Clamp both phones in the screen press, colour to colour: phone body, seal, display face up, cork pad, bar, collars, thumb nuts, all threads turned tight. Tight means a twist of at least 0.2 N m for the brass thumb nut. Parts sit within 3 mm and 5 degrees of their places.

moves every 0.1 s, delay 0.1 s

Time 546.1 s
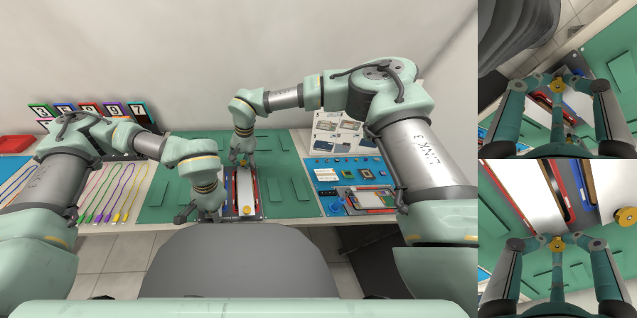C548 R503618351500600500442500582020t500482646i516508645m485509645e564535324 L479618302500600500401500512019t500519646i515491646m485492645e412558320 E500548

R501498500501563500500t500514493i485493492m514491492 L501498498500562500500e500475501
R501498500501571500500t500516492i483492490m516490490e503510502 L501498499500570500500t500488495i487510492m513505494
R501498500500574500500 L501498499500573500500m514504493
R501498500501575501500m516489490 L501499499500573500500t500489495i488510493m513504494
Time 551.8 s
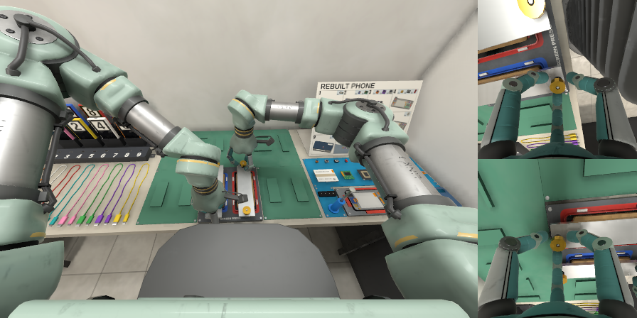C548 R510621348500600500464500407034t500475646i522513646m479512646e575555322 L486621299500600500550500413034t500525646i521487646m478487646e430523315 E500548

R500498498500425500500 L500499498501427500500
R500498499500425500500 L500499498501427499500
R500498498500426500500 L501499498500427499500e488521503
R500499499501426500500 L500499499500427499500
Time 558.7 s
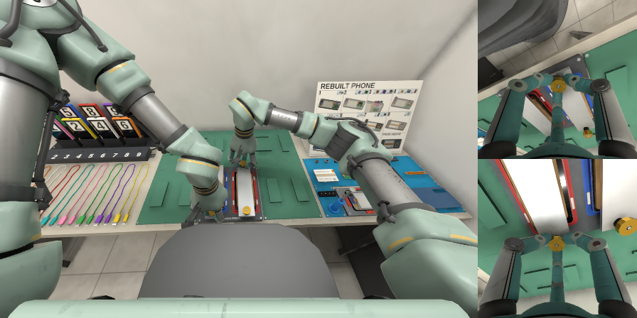C548 R510621348500600501429499570020t500481646i516509646m486508645e574570320 L486621299499600500401500489020t500520646i515492645m485491645e442509310 E500548

Rt500510496i490493495m508492495 Lt500491496i493507496m507506496
Rt500503499i497497499m503497499 Lt500497499i498503499m503502499
Rt500499500i501500500m499500500 Lt500501500i501500500m499500500
Rt500498500i502501500m498501500 Lt500502500i502499500m498499500
Rt500497499i502501499m497501499 Lt500503500i503499500m497499500
Lt500503500i503499500m498499500
Rt500499500i502501500m498501500 Lt500502500m498499500
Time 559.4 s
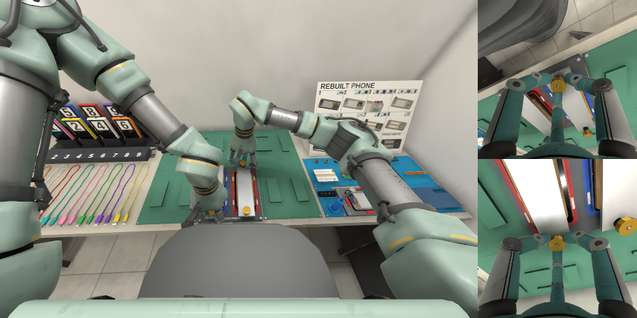C548 R510621348500600501429499570025t500478645i518510645m483509645e574569321 L486621299499600500401499489026t500523646i518491645m483490645e442509310 E500548

Ri501501500 Lt500502500i502498500m497498500
R500499499500496500500t500499501i502501501m498502501 L500499499500497499500i502498501m497498501
R500499499500478500500t500498501i502502501m497502502 L500499499500477499500i502498501m497498501
R500499499500456500500i502502501m496502502 L500500498500454499500i502498501
R500498499500438500500 L500500498500435500500e488514506
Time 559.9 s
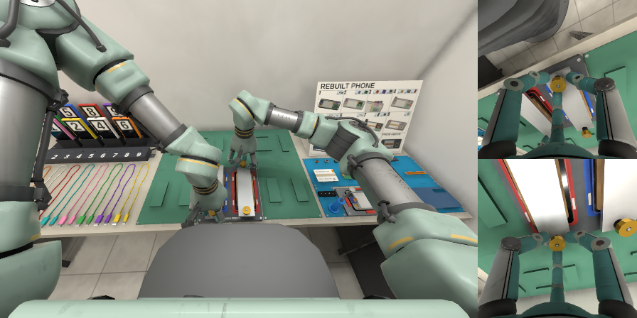C548 R510621348500600500422499562030t500476646i520512646m481511646e575568321 L486621299500600500402500478032t500525646i520489646m479488646e440510311 E500548

R500498499500430500500t500499500i501501500m498501500 L500500498500427500500
R500498498501428499500i501500500 L500499499500424500500
R500498498501428499500 L500499499500424500500
R500499498501427500500 L500499499501424499500
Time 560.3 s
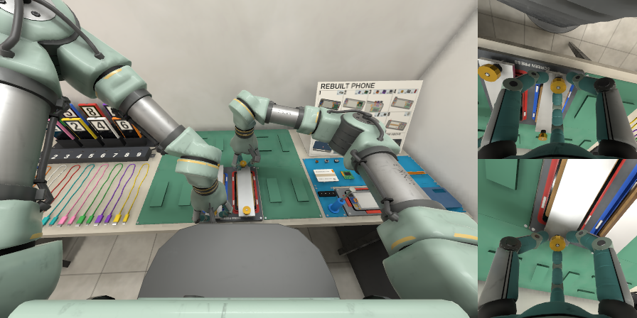C548 R510621348500600500400500492034t500475646i521513646m478512646e575562321 L486621299500600500446500416033t500525646i521488646m479488646e436515313 E500548

R500499498500427500500 L499499499501424500500
R500499499500427500500 L499499499500423499500e486520504
R500498499500427499500 L500499499500423499500
R500498499500427499500 L500499499500423499500
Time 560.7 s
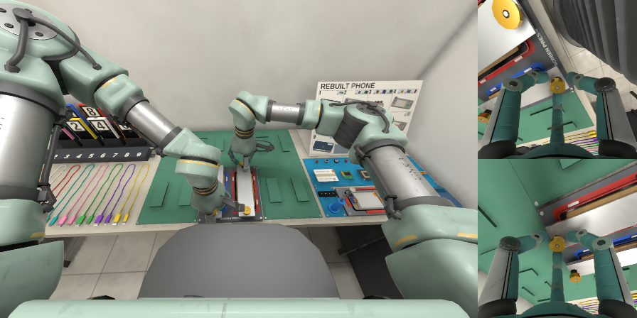C548 R510621348499600500436500423034t500475646i522512646m478513646e575556322 L486621299500600500527500404033t500525646i521488646m479488646e431522315 E500548

R500498498500427499500 L500499499500423500500
R500499498500427500500 L500499499500423500500
R501499498500427500500 L500499499500424500500
R501499499500427500500 L500499499500424499500
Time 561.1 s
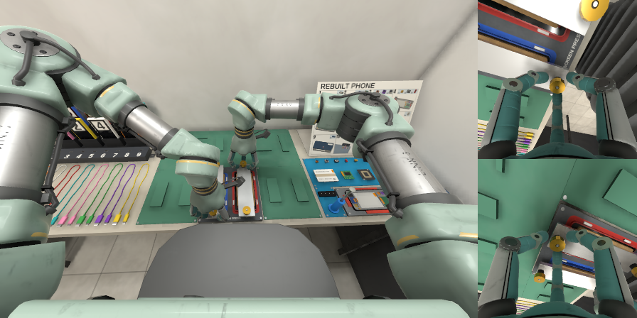C548 R510621348500600500511500401034t500475646i522512646m478513646e574551322 L486621299500600500590500456033t500525646i521488646m479488646e427529316 E500548

R501499499500427500500 L500499499500424499500e488523502
R500498499500427500500 L500499498500423500500
R500498499500427500500 L500499499500423500500
R501498499500427500500 L500499499500423500500
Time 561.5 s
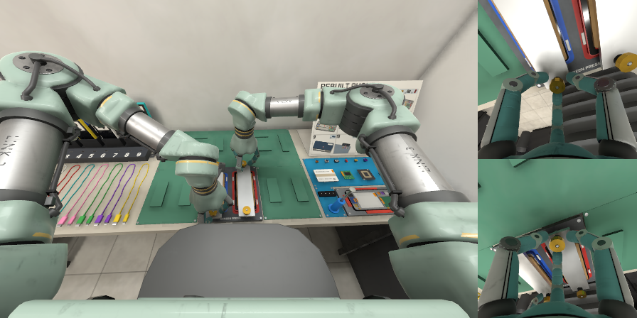C548 R510621348500600500579500439034t500475646i522512646m478513646e573546322 L486621299500600500593500537033t500525646i521488646m479488646e423536317 E500548

R501499499500431500500 L500499499500427500500
R501499499500449500500 L500499499500447500500
L500499499500470500500
hold
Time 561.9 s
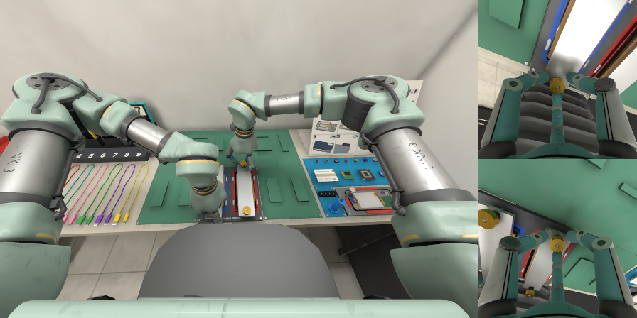C548 R510621348500600500600500504034t500475646i522512646m478513646e573544321 L485621299500600500544500590033t500525646i521488646m479488646e421543317 E500548

L501499498
hold
hold
hold
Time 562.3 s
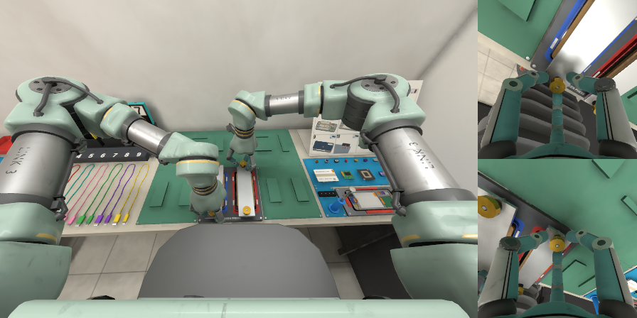C548 R510621348500600500600500509034t500475646i522512646m478513646e573544321 L486621299500600500539500592033t500525646i521488646m479488646e421543317 E500548

Rt500505500i496498500m504498500 Lt500496500i496502500m504502500
hold
Rt500505500i496498500m504498500 Lt500496500i496502500m504502500
Rt500504500i496498500m504498500 Lt500496500i496502500m504502500
